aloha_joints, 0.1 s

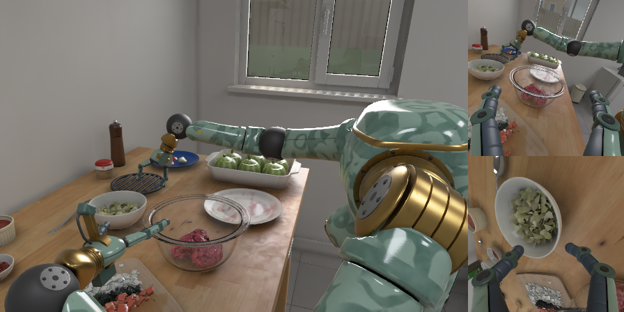R joints 72 35 -54 57 -111 71 -16, 584 -244 123, 43 24 -87, -76 -43 -49, 41, tips 0 -28 97, 0 24 97. L joints 30 35 -2 96 -59 85 -137, 395 124 232, 3 -100 -7, -98 -4 21, 83, tips 0 50 96, 0 -49 97. Torso joints 430. Camera 132 518 500, 26 -91 -33, -96 -28 3
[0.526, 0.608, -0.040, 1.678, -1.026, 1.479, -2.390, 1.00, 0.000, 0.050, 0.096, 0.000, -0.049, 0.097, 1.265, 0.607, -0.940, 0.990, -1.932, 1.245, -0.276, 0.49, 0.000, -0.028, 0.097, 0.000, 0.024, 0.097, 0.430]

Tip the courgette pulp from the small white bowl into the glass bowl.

[0.526, 0.608, -0.040, 1.677, -1.025, 1.479, -2.390, 1.00, 0.000, 0.050, 0.096, 0.000, -0.049, 0.097, 1.250, 0.605, -0.936, 0.979, -1.928, 1.225, -0.274, 0.33, 0.000, -0.018, 0.095, 0.000, 0.013, 0.094, 0.430]
